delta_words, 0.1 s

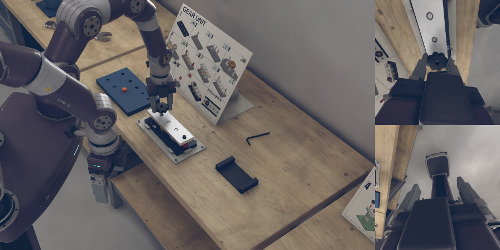R -185 920 782, 0 100 0, -25 0 -97, 94. L -89 1154 1327, 0 100 0, -97 0 -26, 48. Base. Camera 1256, 0 68 73, 100 0 0

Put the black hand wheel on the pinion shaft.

R right 0 L down 9 tipaway 0 close 10 B500500500
